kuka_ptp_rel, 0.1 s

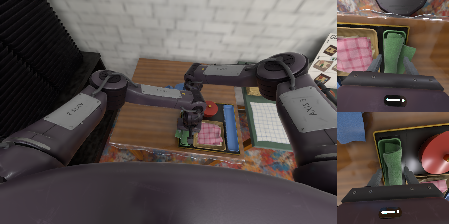R joints 84 9 -125 62 -56 13 -27, 530 -94 750, -7 1 -100, -8 -100 0, 62. L joints 71 -5 -109 74 -67 -17 162, 397 -83 748, 7 0 -100, 12 99 1, 62. Torso joints 740. Base. Head 3 60. Camera 124 2 1433, 50 3 -87, 5 -100 0

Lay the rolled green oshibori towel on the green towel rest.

R: PTP_REL {A1 1.07, A2 0.67, A3 0.54, A4 1.52, A5 -0.78, A6 -0.10, A7 0.39}
L: PTP_REL {A1 0.68, A2 0.28, A3 0.81, A4 1.07, A5 -1.09, A6 0.12, A7 0.72}
